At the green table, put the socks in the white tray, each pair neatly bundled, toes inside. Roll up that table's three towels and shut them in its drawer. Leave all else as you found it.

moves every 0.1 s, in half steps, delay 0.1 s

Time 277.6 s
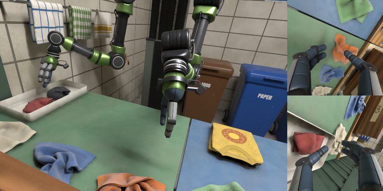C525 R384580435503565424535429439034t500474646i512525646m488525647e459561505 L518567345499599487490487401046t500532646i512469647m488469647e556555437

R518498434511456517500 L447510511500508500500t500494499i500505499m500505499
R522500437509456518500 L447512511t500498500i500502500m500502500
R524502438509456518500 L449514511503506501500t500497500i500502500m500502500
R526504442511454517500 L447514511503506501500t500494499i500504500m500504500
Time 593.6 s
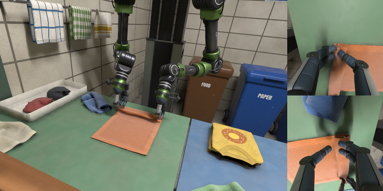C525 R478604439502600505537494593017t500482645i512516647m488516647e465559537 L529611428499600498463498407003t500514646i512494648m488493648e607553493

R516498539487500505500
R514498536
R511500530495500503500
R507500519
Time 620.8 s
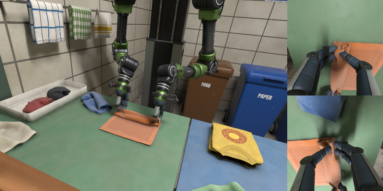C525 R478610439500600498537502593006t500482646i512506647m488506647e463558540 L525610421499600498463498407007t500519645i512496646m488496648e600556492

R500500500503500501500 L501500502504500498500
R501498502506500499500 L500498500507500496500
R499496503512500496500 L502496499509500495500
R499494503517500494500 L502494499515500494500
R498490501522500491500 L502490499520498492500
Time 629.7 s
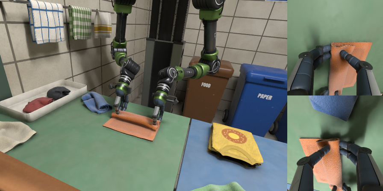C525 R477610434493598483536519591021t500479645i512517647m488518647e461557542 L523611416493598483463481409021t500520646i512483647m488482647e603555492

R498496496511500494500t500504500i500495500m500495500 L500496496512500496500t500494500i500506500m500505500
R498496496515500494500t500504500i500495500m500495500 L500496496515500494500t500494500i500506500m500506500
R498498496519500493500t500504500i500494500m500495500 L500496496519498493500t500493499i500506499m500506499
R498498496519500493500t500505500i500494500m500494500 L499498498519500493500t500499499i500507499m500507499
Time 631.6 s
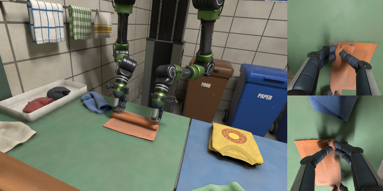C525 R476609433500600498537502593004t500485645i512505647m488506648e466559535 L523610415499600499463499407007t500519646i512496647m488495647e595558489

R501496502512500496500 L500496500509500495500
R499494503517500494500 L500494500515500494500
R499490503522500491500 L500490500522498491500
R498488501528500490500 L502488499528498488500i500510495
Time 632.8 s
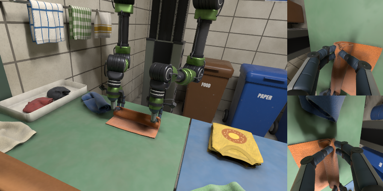C525 R476603434519587546532450580003t500486645i512505648m488507648e471562507 L523604415518587546468550419006t500518645i512495647m488495647e572562469

R496498493543500482500 L497498495544500482500
R496502493545500483500i500490495 L498502492544500482500
R495504491545500483500 L497504490545500483500
R495506491539500484500 L497506490539500484500
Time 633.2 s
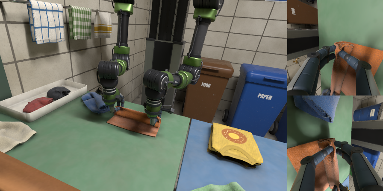C525 R476603433526570566526429565003t500486644i512506648m488507648e470561493 L523604414526570566474571435006t500518645i512495647m488495647e564561458

R494506489531500486500 L496506488532500488500
R492506484522500491500 L494506483522500491500
R490504476515500494500 L490506476515500494500
R487504471 L489504470
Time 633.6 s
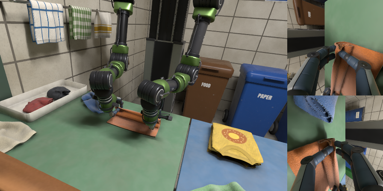C525 R475604430530558576522418554003t500487644i512506648m488507648e469558484 L522605412530558576479582447005t500518645i512495647m488495647e559559450

R485504467 L487504466
R485506467498500501500 L487504466498500501500
R485506467492500502500 L488506468492500502500
R487508471483500506500 L490508472483500506500
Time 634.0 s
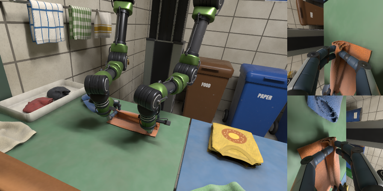C525 R473605425530557576521418553003t500487644i512506648m488507648e468556478 L520606406530557576479582447005t500518645i512495647m488495646e555557444

R490510476473500509500 L492510475473500509500
R494510483470500511500 L494510483470500511500
R498508492472500512500 L496508493472500510500
R499506498478500509500 L499506498478500509500
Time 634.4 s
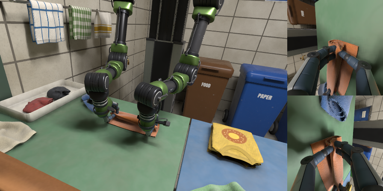C525 R471607421527569567526428564003t500486645i512506647m488507648e468557481 L518608402527569567474572436005t500518645i512496647m488496646e557558447

R502504499483500506500 L500504500481500507500
R501504502488500504500 L500504500
R500502500493500504500 L498502501492500502500
hold
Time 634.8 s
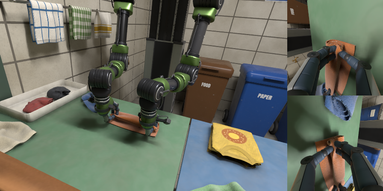C525 R471608420525575561528434570003t500486645i512505647m488507648e469558485 L518608402525575561472566430005t500518645i512496647m488496646e559559451

R501500502 L501500502498500501500
hold
hold
hold
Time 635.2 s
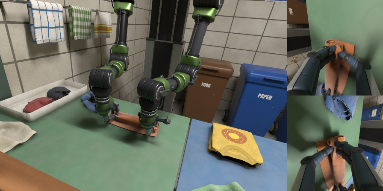C525 R471608420524575561528434570003t500486645i512505647m488507648e469559485 L518608402524576561472566430005t500518645i512496647m488496646e559559451

R500500500492500502500i500491496m500489495 L500502500493500504500i500509496
R499502498485500506500t500506498i500496497m500495496 L499504498485500506500t500491497i500503497m500502498
R497504495473500509500t500501500i500505499m500503498 L498504496473500509500t500496499i500494499m500494500
R496502493463500515500t500497501i500510500m500508499 L496502493464500514500t500499500i500489500m500489501
R495500491457500518500i500510500m500508499 L497500490457500518500i500489501m500489501
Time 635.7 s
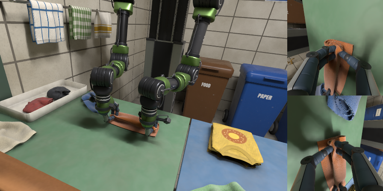C525 R471609420522581554530442576007t500486645i512509647m488510647e470560490 L518609401522581554470558424008t500517645i512492646m488492646e562560455

R494496489454500519500t500497500i500508499m500506499 L496496488454500519500i500491500m500491500
R494486489456500518500i500506499m500504499 L497486490453500518500i500494500m500494500
R498476492456500518500t500499500i500501500 L496476493455500517500m500496500
R502464499456500516500t500501500 L498464501457500518500i500499500m500499500
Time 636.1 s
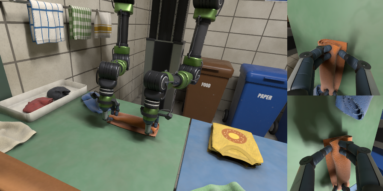C525 R470608417513594532535466587018t500482645i512518646m488518646e471562502 L517609399513594532465534413019t500517645i512481646m488482646e569562465

R506458508461500516500t500505498i500496499m500496499 L500458509461500516500t500495498i500505499m500505499
R510464515466500513500t500501500i500498500m500498500 L502464517466500513500t500491497i500508498m500508498
R514476518472500510500t500503499i500498499 L503476523472500512500t500499500i500501500m500501500
R516488523478500509500t500498501i500500501m500500501 L504488529478500509500t500498500i500502500m500502500
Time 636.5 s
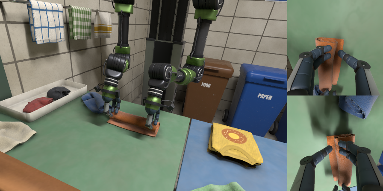C525 R470602418504599511537488592014t500485645i512516646m488516646e471562513 L516603399505599511463512408009t500512643i512486645m488486645e577562474

R521494527481500507500 L504494534481500507500t500506502i500498501m500498501
R525496535485500506500 L503496541485500506500
R528498537487500505500 L506498546488500506500
R526500536 L505500545
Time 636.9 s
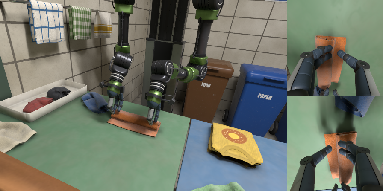C525 R474601422500600501537499593016t500483645i512516647m488516647e469562523 L517602404501600501463501407015t500516645i512485646m488485646e584561481

R523500531 L506500537495500503500
L503500523
hold
L501500506
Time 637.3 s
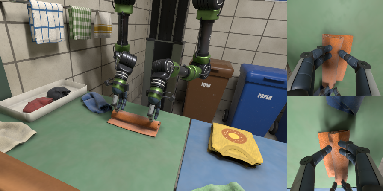C525 R477601426499600498537502593016t500483645i512516647m488516647e468561527 L517602410499600497463497407016t500517645i512484646m488484646e589560484

hold
hold
hold
R505498509496500502500t500491500i500508500m500508500 L502498508498500501500t500509500i500491500m500491500
R506500517495500503500t500490500i500510500m500510500 L505500513496500502500t500510500i500490500m500490500
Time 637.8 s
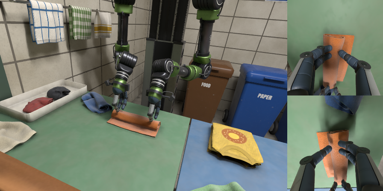C525 R477602426499600498537502593016t500483645i512516647m488516647e468561527 L518602410499600497463497407016t500517645i512484646m488484646e589560484

R511502530490500503500 L511502526490500503500t500508500
R517504541487500505500 L514504536487500505500
R517508541483500506500 L515508537483500506500
R515512537483500506500 L512510532483500506500
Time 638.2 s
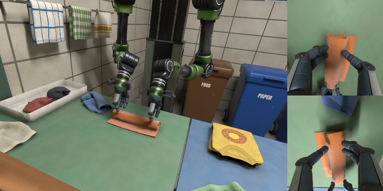C525 R479602430497600493537508592035t500474645i512525647m488526647e464559534 L519602414497600492463492407035t500527645i512475646m488475646e596558488

R510518524485500506500 L508518520485500506500
R506524512487498505500 L504524512488500506500
R502534504488500504500 L502534504489500506500
R501540502491500505500 L501542502491500505500
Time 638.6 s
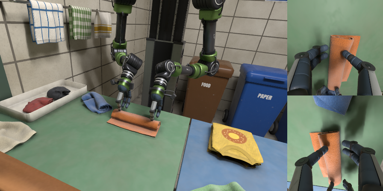C525 R480605434494599484536517592035t500473645i512526647m488526647e460557540 L520605417494599484464483408035t500527645i512474646m488475646e602556490

R498538501493500504500 L501538502493500504500
R501528502 L501530502
R500518500
hold
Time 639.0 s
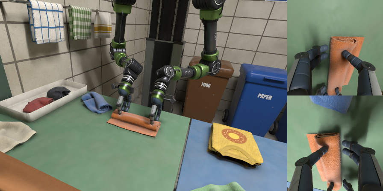C525 R480610434492598480536521591035t500474645i512526647m488526647e459557541 L520611417492598480464479409035t500527645i512474646m488475646e604555490

R498506501 L500506500500500500500
hold
Rt500499501
hold
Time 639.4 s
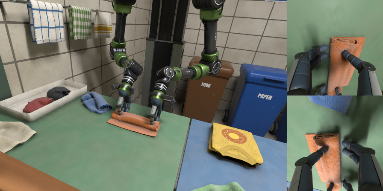C525 R480611434492598480536522591035t500474645i512526647m488526647e459557541 L520611417491597479464478409035t500527645i512474646m488475646e604555490

R499500498t500504501i500494500m500495500 L499502498t500496500i500504500m500504500
R498498496502500499500t500505500 L500500496504500498500
R496498493504500498500t500505500i500494500m500495500 L499498494i500504500m500504500
R497498495t500506500i500494500m500495500 L499498494505500497500t500496500i500504500m500504500
R497498495505500497500t500506500i500494500m500495500 L498498496505500497500t500496500i500504500m500504500
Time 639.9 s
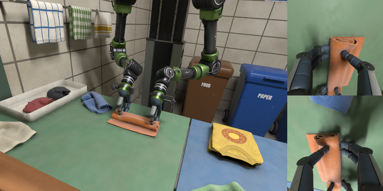C525 R480611433492598480536521591026t500478646i512520647m488521647e460557540 L520611416492598480464479409028t500524645i512478646m488478646e603556490

R498496496508500498500t500506500i500494500m500495500 L498498496507500496500i500504500m500504500
R498496496510500497500t500506500i500494500m500495500 L500496496509500495500t500496500i500504500m500505500
R498496496512500496500t500507499i500493499m500495500 L500496496511500494500t500496500i500504500
R498496496513500495500t500502499i500493499m500494500 L500496496515500494500t500496500i500505500m500505500
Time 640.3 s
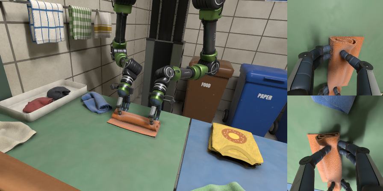C525 R480610432494598484536517592017t500482646i512515648m488517647e461558538 L519610416493598484463482409021t500521645i512482646m488483647e600557489

R498498496517500494500i500493499m500494499 L498498496517500494500t500496500i500505500m500505500
R498498496519500493500i500493499m500493499 L498498496519500493500t500495500i500505500m500505500
R498498496519500493500i500493499m500493499 L499498498519500493500t500495500i500506500m500506500
R498498496515500494500i500493499 L499498498517500494500t500499500i500506500m500506500
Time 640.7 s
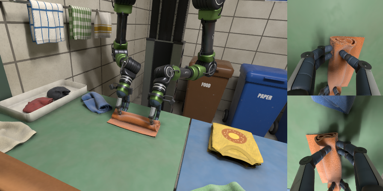C525 R480609432497600493537508593013t500481646i512510648m488512647e464559535 L519610415497600492463492407016t500519646i512486647m488486647e596558488

R499498498t500502499i500493499m500493499 Li500507499m500507499
R498500501505500497500i500492499m500493499 Lt500500499i500508499m500508499
Rt500502499i500492498m500493499 Li500508499m500508499
R500500500t500502499m500492499 Li500508499m500508499
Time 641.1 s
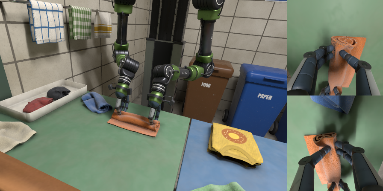C525 R479609432499600498537502593011t500479646i512507648m488509648e465560533 L519610415499600498463498407014t500520646i512489648m488490648e593559487

Rt500502499 Lt500499500i500509499m500509499
Ri500496498m500496498 Li500507498m500506498
Rt500508498i500493497m500494497 Lt500493498i500507497m500507497
Rt500512496i500490495m500491495 Lt500488496i500510495m500510495
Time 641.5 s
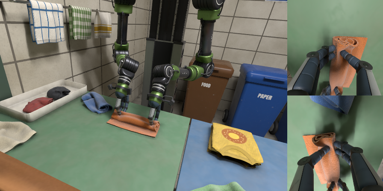C525 R479609432500600498537502593011t500478646i512505648m488507648e466560533 L519609415499600498463498407012t500523646i512493649m488494648e593559487

Rt500514495i500488495m500490495 Lt500485495i500512494m500511494
Ri500489495
hold
L502500499501500497500
R498500501504500500500 L502500499504500498500
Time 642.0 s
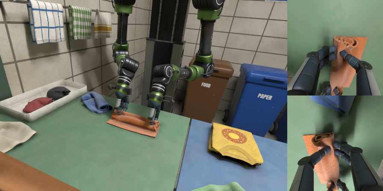C525 R480609432500600498537502593007t500480645i512504647m488504646e466560532 L519609415499600498463498407008t500520646i512495647m488496647e593559487

R498498501506500499500 L502498499507500496500
R500496500512500496500 L502496499512500494500
R500492500517500494500 L502492499519500493500
R497490499522500491500 L502490499524500490500
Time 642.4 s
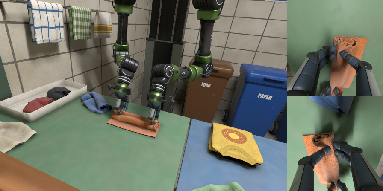C525 R479608432501600504537496593007t500480645i512504647m488504646e467560530 L519609415501600503463504407008t500520645i512495647m488496647e590560485

R497486499528500488500 L502488499528500488500
R496486497532500488500 L501486497531500486500
R498484496536500486500 L500484496536500486500
R497484495537500485500 L499484494539500484500
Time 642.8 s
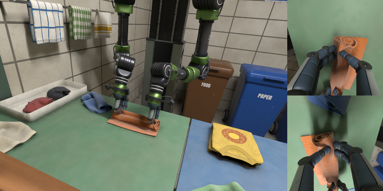C525 R479606432508598520536478591006t500480645i512504647m488504646e469562521 L519607415508598520464521409007t500519645i512495647m488496647e582562479

R495482491539500484500 L498482492539500484500
R494484489539500484500 L496484488539500484500m500510496
R493484486539500484500 L495484487539500484500
R493488486540500486500 L495490487541500483500
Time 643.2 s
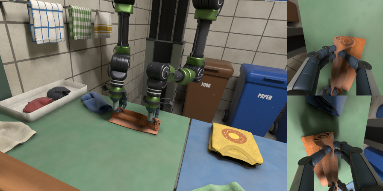C525 R479604430517590540533456584005t500481645i512504647m488503646e471562507 L519604414516590540466544416007t500519645i512495647m488495647e572562469

R494494485542500485500 L495494487541500483500
R494498485544500484500 L494498485543500482500
R494500483544500482500t500510497 L494500485544500482500
R492502484543500482500 L494502483543500482500
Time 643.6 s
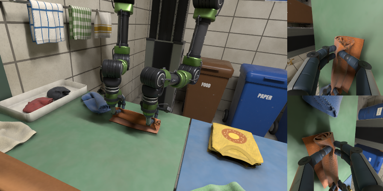C525 R478603428524576561528435570005t500482644i512504648m488503646e471560493 L518604412524576560472565429006t500518645i512495647m488495648e563561458

R491504482537500485500 L494502483537500485500
R490504480528500490500 L493504479528500490500
R490504476519500493500 L491504478519500493500
R489506474511500494500 L491506473511500494500
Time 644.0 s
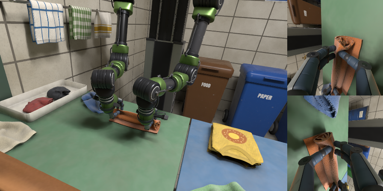C525 R476603425529562573523421557005t500482644i512504648m488503646e469557481 L517604408529562573477579443006t500517645i512494647m488495648e556558448

R487506471507500496500 L489506470505500497500
R486506469500500500500 L488506468500500500500
R488506468495500503500 L488506468495500503500
R487508471486500507500 L489508470487500505500
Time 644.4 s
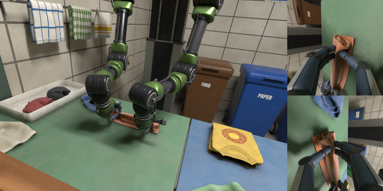C525 R474605420530560574522420556004t500482644i512504648m488503646e468555475 L515605403530560574478580444006t500517645i512494647m488495648e553556442

R488510472478500509500 L490510472478500509500
R491510478471500513500 L491510478472500510500
R494510485466500513500 L494510485466500513500
R496508493466500513500 L495508491466500513500
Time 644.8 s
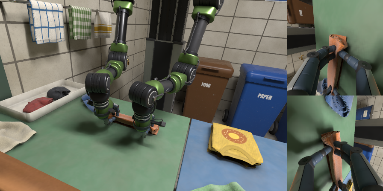C525 R473607415526571565527430566005t500482645i512504647m488503645e469556477 L513607399526571565474570434006t500518645i512495647m488495648e554557444

R499508498470500511500 L498506496470500511500
R500506500476500510500 L498504501476500510500
R500504500481500507500 L501504502481500507500
R500502500487500505500 L501502502485500506500
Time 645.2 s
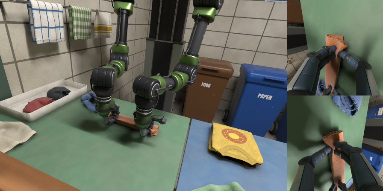C525 R472608415522581554530442576005t500481645i512504647m488502645e470558484 L513608398522581554470558424006t500518645i512495647m488496647e558559450

R501500502491500505500
L499502503495500503500
R501500502
hold
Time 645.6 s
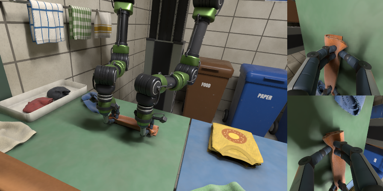C525 R472608414520584551531445578005t500481645i512503647m488502645e470559486 L513608398520584550469554422006t500519645i512495647m488496647e559559452

L501500502
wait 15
R498500501 L498500501
R493500499497500499500 L494500501498500501500
R485502497494502501500 L486502498496500502500
R474502493492502502500 L476502497493500504500
